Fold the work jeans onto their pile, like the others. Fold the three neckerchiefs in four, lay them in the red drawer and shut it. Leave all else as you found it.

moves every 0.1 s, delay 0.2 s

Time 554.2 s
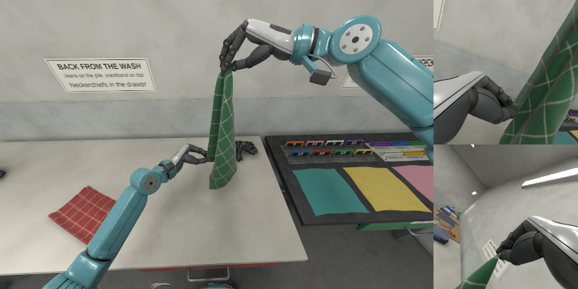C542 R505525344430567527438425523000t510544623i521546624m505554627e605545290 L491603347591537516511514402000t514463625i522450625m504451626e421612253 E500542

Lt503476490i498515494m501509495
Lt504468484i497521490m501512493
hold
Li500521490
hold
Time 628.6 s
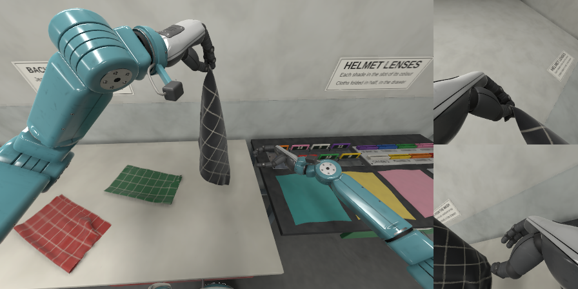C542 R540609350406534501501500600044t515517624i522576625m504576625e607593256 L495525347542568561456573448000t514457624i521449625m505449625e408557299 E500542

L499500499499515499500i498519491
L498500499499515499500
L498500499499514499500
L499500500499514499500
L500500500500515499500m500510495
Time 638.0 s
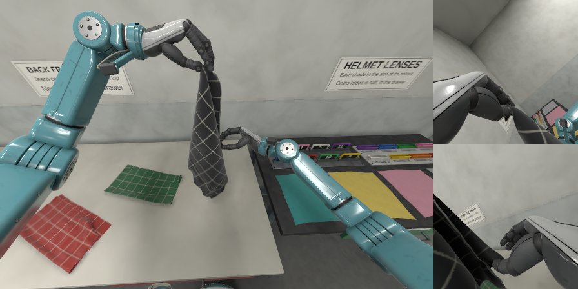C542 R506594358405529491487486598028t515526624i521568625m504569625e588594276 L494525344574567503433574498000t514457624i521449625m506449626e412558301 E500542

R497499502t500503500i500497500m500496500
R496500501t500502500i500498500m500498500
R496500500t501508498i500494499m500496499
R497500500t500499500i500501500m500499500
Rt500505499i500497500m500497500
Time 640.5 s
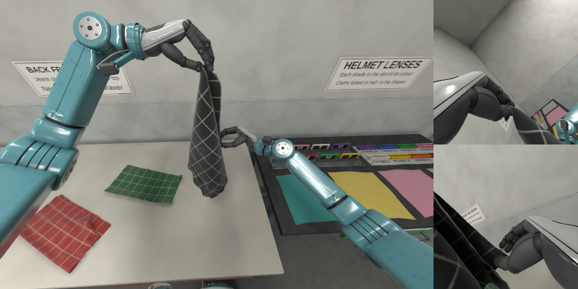C542 R503594358405529491487486598018t515531624i521563625m504564625e587594277 L494525344574567503433574498000t514457624i521449625m506449626e412558301 E500542

R500500498m500496500
Rt499499502i500498501m500496501
R500500499t500502501i500495500m500495500
Rt500504500i500495500m500495500
Rt500506500i500495500m500494500
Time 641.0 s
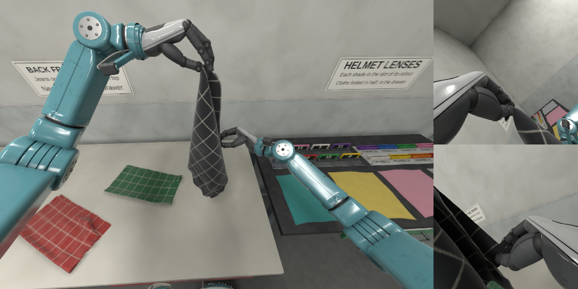C542 R502594357405529491487486598007t515535625i521557625m504558626e588595276 L494525344574567503433574498000t514457624i521449625m506449626e412558301 E500542

Rt500506500i500495500m500495500
Rt500505500i500494499m500495500
Rt500507499m500494499
Rt500510497i499492498m500496498
Rt502522491i498485494m501492496
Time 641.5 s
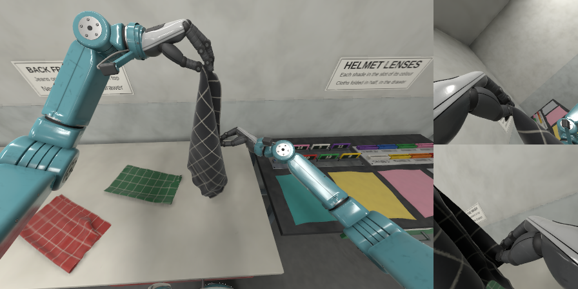C542 R502594357405529491487486598000t515539626i521552626m504552626e588595276 L494525344574567503433574498000t514457624i521449625m506449626e412558301 E500542

Rt503533485i497478490m501489494
Rt504534484i498477489m501488494
Rm501489494
hold
Rt504533484
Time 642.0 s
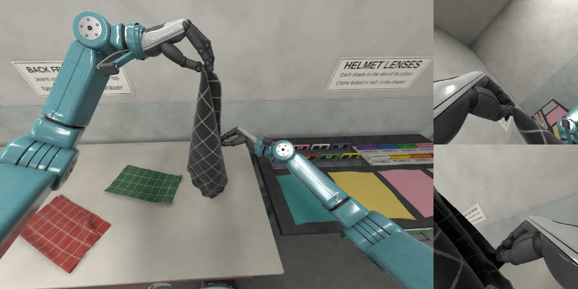C542 R502594357405529491487486598000t515540625i521550626m503548625e588595276 L494525344574567503433574498000t514457624i521449625m506449626e412558301 E500542

hold
hold
hold
hold
hold
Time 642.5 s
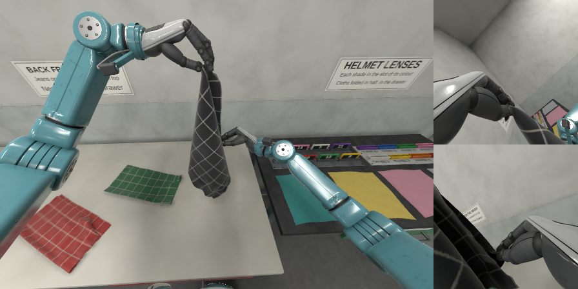C542 R502594357405529491487486598000t515541625i522551626m503546624e588595276 L494525344574567503433574498000t514457624i521449625m506449626e412558301 E500542

hold
hold
hold
hold
hold
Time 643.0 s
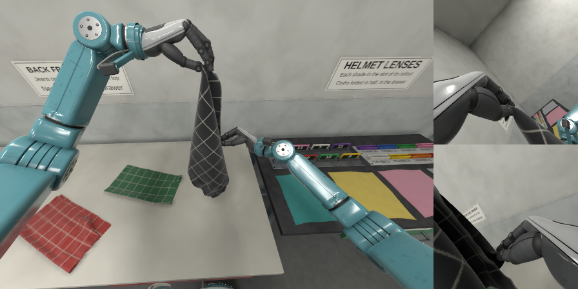C542 R502594357405529491487486598000t515541625i522551626m503546624e588595276 L494525344574567503433574498000t514457624i521449625m506449626e412558301 E500542

hold
hold
hold
hold
hold
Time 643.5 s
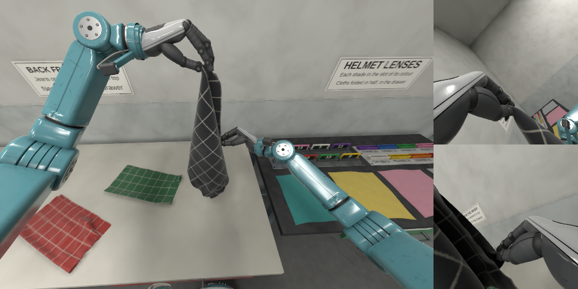C542 R502594357405529491487486598000t515541625i522551626m503546624e588595276 L494525344574567503433574498000t514457624i521449625m506449626e412558301 E500542

hold
hold
hold
hold
hold
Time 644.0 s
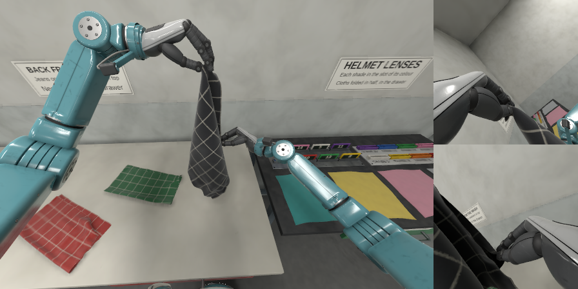C542 R502594357405529491487486598000t515541625i522551626m503546624e588595276 L494525344574567503433574498000t514457624i521449625m506449626e412558301 E500542

hold
hold
hold
R505503502501501496500 L497503502498496501500
R511505504502502493500 L493507504497492502500
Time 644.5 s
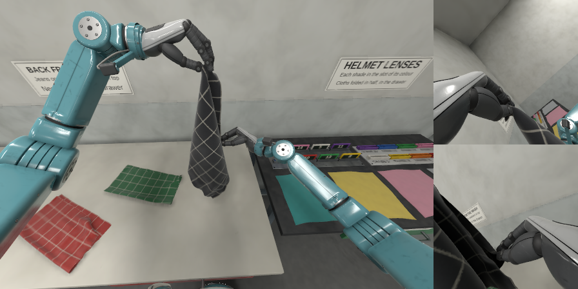C542 R502594357405529491487486598000t515541625i522551626m503546624e588595276 L494525344574567503433574498000t514457624i521449625m506449626e412558301 E500542

R517505505503503489500 L489510505496488503500e479501490
R520504506504504487500 L488511506495485503500
R523502506505505486500 L487511506495484503500
R524500505505505486500 L487512507495484503500
R526497504504505486500 L487513507495484503500
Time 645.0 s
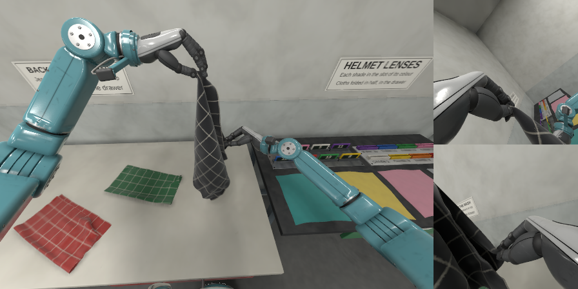C542 R510597359411545498489483598000t515541625i522551626m503546624e593591276 L489530347570570513432571480000t514457624i521449625m506449626e405559297 E500542

R528493503504504485500 L487513507494484504500
R530487502504504485500 L487512507494484504500
R531482502504505486500 L487511507495484503500
R528479501504505486500 L487512507495484504500
R524477500504504486500 L487513507494484504500
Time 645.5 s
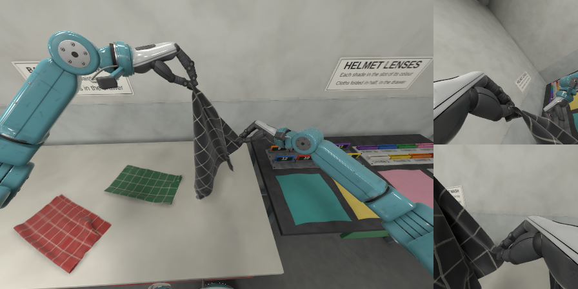C542 R525594361425566509492478597000t514541625i522551626m503546624e603584275 L482537351560576524437563454000t514457624i521449625m506450625e395558292 E500542

R521473500504504486500 L487513508494484504500
R518470499504505486500 L487513508495484503500t505472486
R515467498505505485500 L488512507495484503500
R512466498505504485500e505477510 L488513507494484504500
R507467500504504486500e501477514 L488512508495483504500e499494500
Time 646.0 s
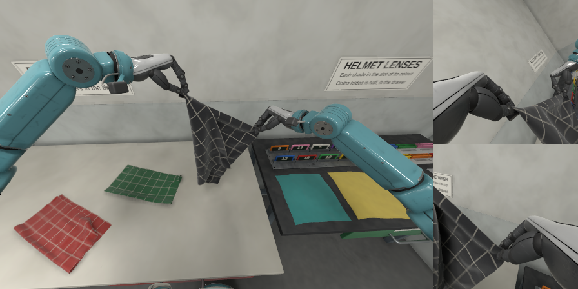C542 R538579361448583522494471596000t514542625i522551626m503546624e610572277 L475545356545583532452553430000t514456624i521449625m506449625e390556288 E500542

R502469500504504486500 L488512508495483504500
R497471499504504486500 L487512508495484504500
R496473499504505486500 L487512508495484503500
R494476500504505487500 L488512508495485503500
R493480501504504488500 L490510507495487503500
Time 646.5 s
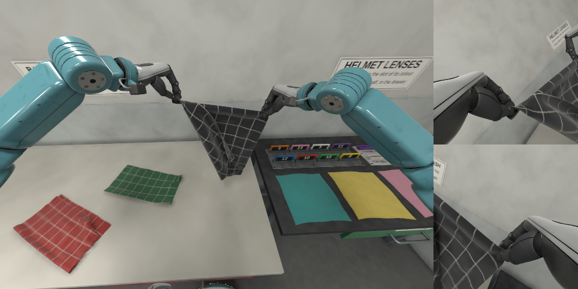C542 R540563361472591531494466594000t514542625i522551626m503546624e607562285 L467551360530589535472543414000t514456624i521449626m506450625e391554289 E500542

R492485501503503490500 L492508505496489503500
R493488500502502492500 L494506504498491503500
R496493500 L496503502499495502500
hold
hold
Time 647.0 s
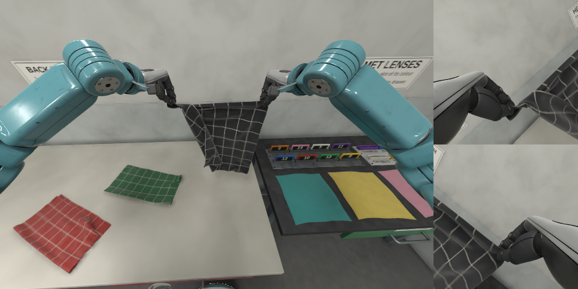C542 R537555362489592536493463592000t514542625i522551626m503546624e601556291 L463555363519592535486538408000t514456624i521449626m506450625e393553291 E500542

hold
hold
hold
hold
hold
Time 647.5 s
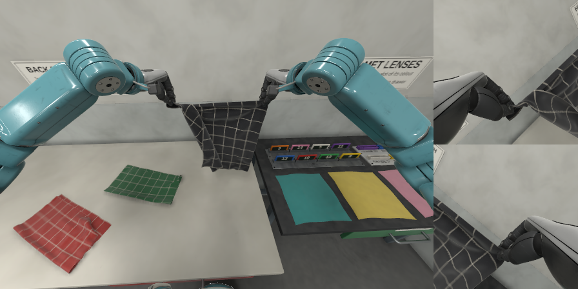C542 R537555362489592536493463592000t514542625i522551626m503546624e601556291 L463555363519592534486537408000t514456624i521449626m506450626e393553291 E500542

hold
hold
hold
hold
hold
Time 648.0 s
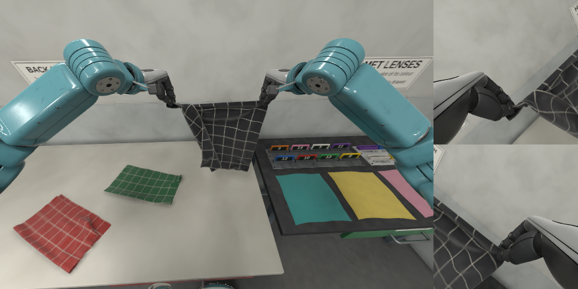C542 R537555362488592536493463592000t514542625i522551626m503546624e601556291 L463555363519592534486537408000t514456624i521449626m506450626e393553291 E500542

hold
hold
hold
hold
hold
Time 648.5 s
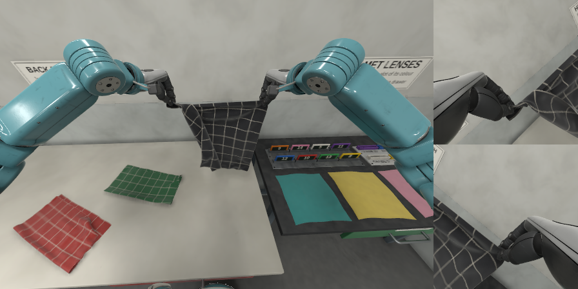C542 R537555362488592536493463592000t514542625i522551626m503546624e601556291 L463555363519592534486537408000t514456624i521449626m506450626e393553292 E500542

hold
hold
hold
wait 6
R496498499501501499500 L496509499498501496500
R491496498501501497500 L492519498496501492500
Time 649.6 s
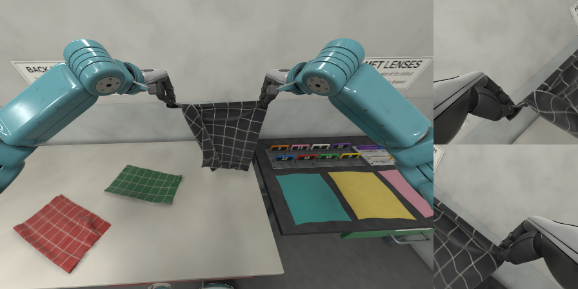C542 R537555362488592536493463592000t514542625i522551626m503546624e601556291 L463555363519592534486537408000t514456624i521449626m506450626e393553292 E500542

R485494497502501496500 L489528497495502488500
R483493498503501496500 L489532496494503486500
R482492497503501496500 L491534495493503485500
R484492497503502495500 L493535495493502485500
R484492497503502495500 L496534496493502484500
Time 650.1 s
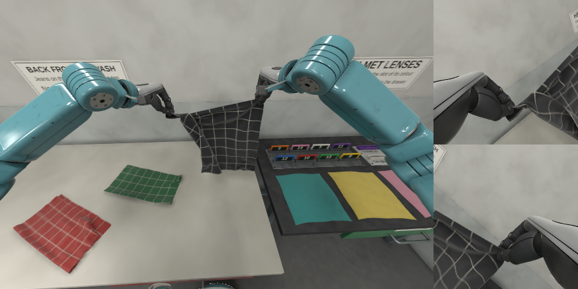C542 R532553361494592540492460591000t514542625i522551626m503546624e595553296 L460567361537589526489532406000t514456624i521449626m506449626e386562282 E500542

R484493497502502495500 L498534496493502484500
R484493497502501496500 L502533496493502484500
R485494497503501496500 L505534496493502484500i498520490e498514488
R486494497503502495500 L510534496492502484500
R486494497503502495500 L513533496492501484500
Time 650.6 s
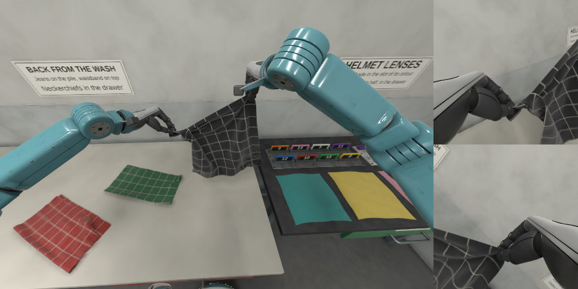C542 R524549360502590543491457590000t514542625i522551626m503546624e588550300 L460583358559580514493523403000t514456624i521449626m506449626e383570275 E500542

R486493497502502495500 L515531496492501484500
R487494496502502496500 L517529496493501484500
R488494496503501496500e487489504 L519527497493501484500
R488494497503501495500 L521525498494499484500
R489494498503501496500 L522521498495498485500
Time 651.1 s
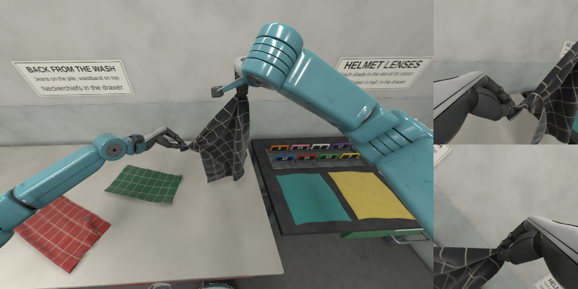C542 R517546358511587547491454588000t514542625i522551626m503546624e580546303 L467599356580560502495510401000t514456624i522449625m506449626e385579271 E500542

R490496498502502496500 L522518497495498486500
R492497498502501497500 L519513498496499489500
R495497498501501498500 L515510499497499492500
R497498499 L509506499498499495500
hold
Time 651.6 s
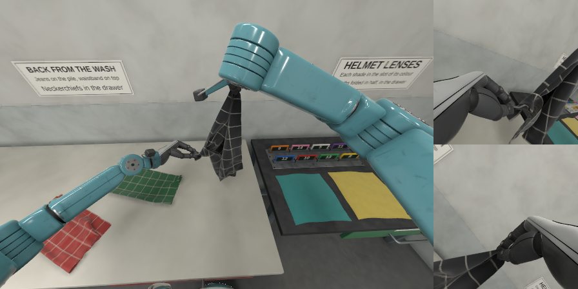C542 R512543357519584551489450586000t514542625i522551626m503546624e574542305 L479608354592538499498501400000t514456624i522450625m506449626e394589270 E500542

R500500500
hold
hold
hold
hold
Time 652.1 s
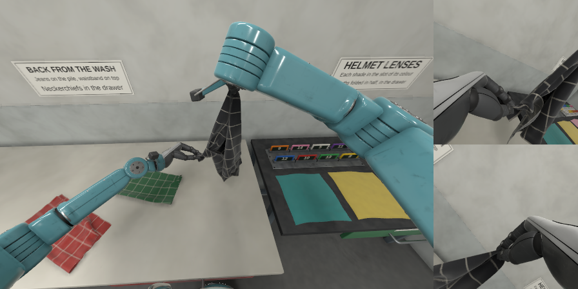C542 R511543357519584551489450586000t514542625i522551626m503546624e572542305 L481610354594534499499500400000t514456624i522450625m506449626e396592270 E500542

hold
hold
hold
hold
hold
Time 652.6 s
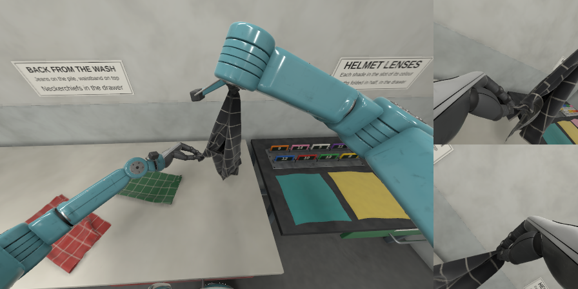C542 R511543357519584551489450586000t514542625i522551626m503546624e572542305 L481610354594534499499500400000t514456624i522450625m506449626e396592270 E500542

hold
hold
L499499500
L498499500501500500500t504476489i497516493m499508495
L497499499t502492496i499503498m499500497
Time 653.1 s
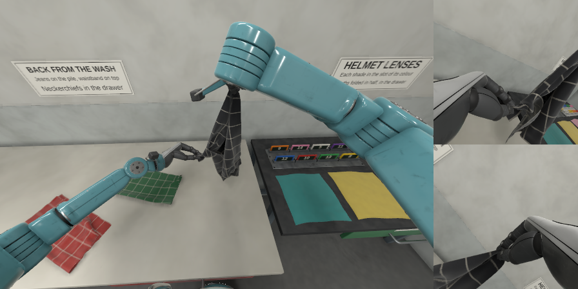C542 R511543357519584551489450586000t514542625i522551626m503546624e572542305 L481610354594534499499500400000t514456624i522450625m506449626e396591270 E500542

L497500498t501501500i499499500m498498499
L497500499t501510501i499492500m498492500
L496501499t502506501i499496500m498497500
L495501499t501510500i499491499m499492500
L495500499t500503500i500497500m500498500
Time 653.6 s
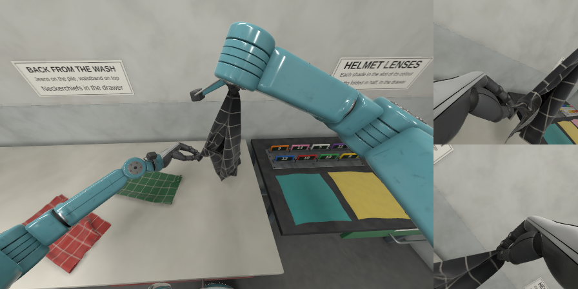C542 R511543357519584551489450586000t514542625i522551626m503546624e572542305 L480609354594534499499501400000t514459624i522446626m504446625e395591269 E500542

L495500499t500506500i500494500m501494500
L495501499t500502500i500498500m501497500
L494501500t500507500i500493500m500492500
L494501500t500502500i500498500m500498500
L494502500t500507500i500494500m500494500
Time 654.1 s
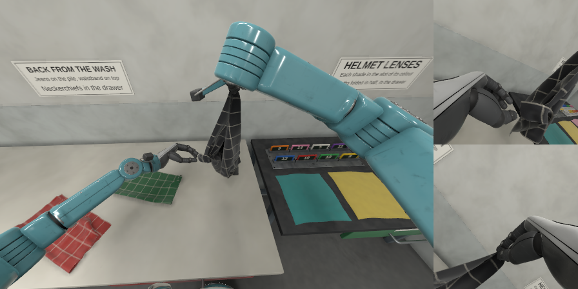C542 R511543357519584551489450586000t514542625i522551626m503546624e572542305 L477610353594534499499501400016t515469624i521438625m504437625e394592267 E500542

L494502500t500502500i500498500m500498500
L495501501t500507500i500493500m500493500
L496501501t500509500i500491500m500492500
hold
Lm500496500
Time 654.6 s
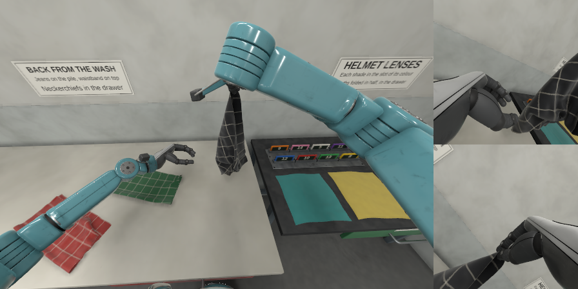C542 R511543357519584551489450586000t514542625i522551626m503546624e572542305 L474610353594534499499501400031t515476624i521430625m504429625e393592266 E500542

hold
hold
hold
hold
hold
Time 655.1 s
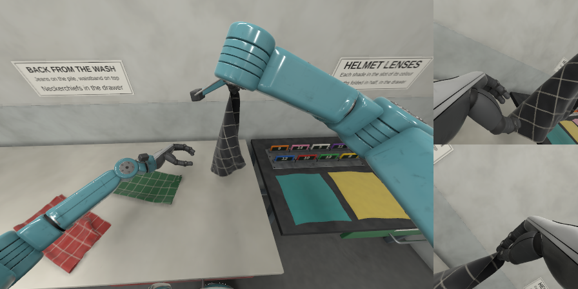C542 R511543357519584551489450586000t514542625i522551626m503546624e572542305 L473610353594534499499501400044t515483624i521424625m504424625e393592266 E500542

hold
hold
hold
hold
hold
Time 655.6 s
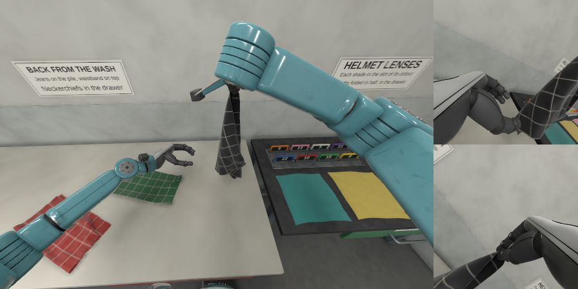C542 R511543357519584551489450586000t514542625i522551626m503546624e572542305 L473610353594534499499501400044t515483624i521424625m504424625e393592266 E500542

hold
hold
hold
hold
hold
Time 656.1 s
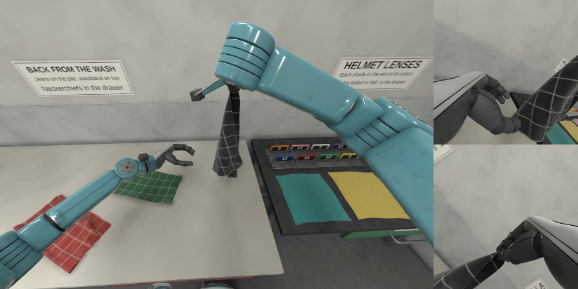C542 R511543357519584551489450586000t514542625i522551626m503546624e572542305 L473610353594534499499501400044t515483624i521424625m504424625e393592266 E500542

hold
hold
hold
hold
hold
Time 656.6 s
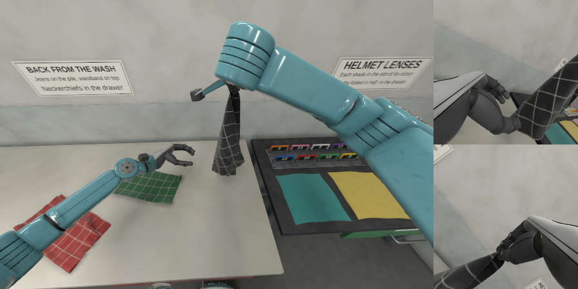C542 R511543357519584551489450586000t514542625i522551626m503546624e572542305 L473610353594534499499501400044t515483624i521424625m504424625e393592266 E500542

hold
hold
hold
hold
hold
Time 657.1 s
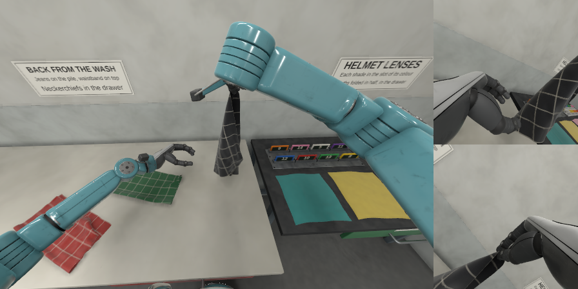C542 R511543357519584551489450586000t514542625i522551626m503546624e572542305 L473610353594534499499501400044t515483624i521424625m504424625e393592266 E500542

hold
hold
hold
hold
hold
